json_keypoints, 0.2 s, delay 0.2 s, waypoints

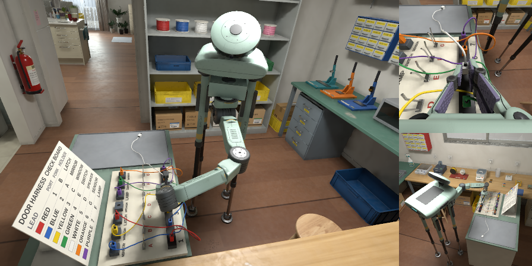R 639 -226 74, -79 -23 -56, -29 96 1, 13. Base. Camera 1381 -21 861, -84 -8 -54, -14 99 7
{"arm": {"points": [734.3, -198.4, 142.0, 644.0, -242.3, 74.2, 634.5, -210.5, 74.5]}, "base": [0.0, 0.0, 0.000]}

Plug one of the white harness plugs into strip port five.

{"arm": {"points": [733.9, -198.2, 133.6, 642.2, -236.1, 65.3, 636.3, -216.7, 65.4]}, "base": [-0.1, 0.2, 0.000]}
